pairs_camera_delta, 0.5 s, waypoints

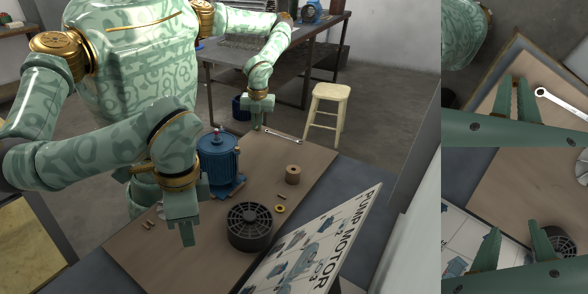R -58 145 492, 5 81 59, -17 -57 80, 39. L 131 -73 993, 6 82 58, 96 12 -27, 9. Base. Camera 553, -5 -81 -58

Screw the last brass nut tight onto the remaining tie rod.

R: position x=+0 y=+0 z=+0 | L: position x=-6 y=-7 z=-15 rotation rx=-0.1 ry=-2.8 rz=-1.9 grip=-1 | base forward=+0 left=+0 turn_left=+0.0
